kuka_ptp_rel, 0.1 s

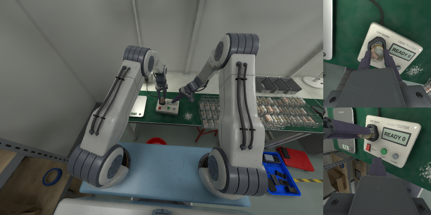R joints 0 53 100 57 43 -49, 727 -49 133, 0 57 -82, 0 -82 -57, 0. L joints -15 63 74 5 47 36, 779 38 98, -7 -4 -100, 41 -91 1, 29. Torso joints 760. Camera 233 5 738, 58 4 -81, 7 -100 0

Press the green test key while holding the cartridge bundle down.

R: PTP_REL {A1 -0.96, A2 1.95, A3 -0.89, A4 1.70, A5 -0.89, A6 -1.10}
L: GRIP(26.0)
